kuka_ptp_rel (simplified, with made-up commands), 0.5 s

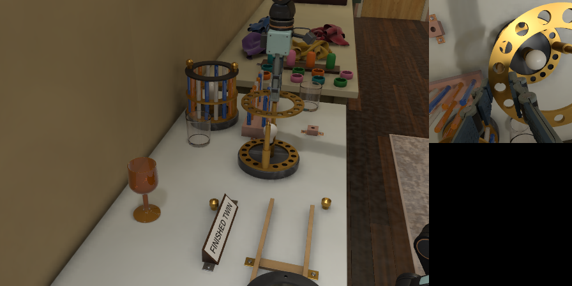R joints -17 47 -5 61 4 71 -12, 640 161 197, 0 0 -100, -41 91 0, 25. Torso joints 322. Base. Camera 98 1124 669, 54 -67 -51, -78 -62 0

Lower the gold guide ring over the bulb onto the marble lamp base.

PTP_REL {A1 0.00, A2 1.44, A3 0.18, A4 1.91, A5 0.02, A6 -3.36, A7 -0.01}
GRIP(1.0)
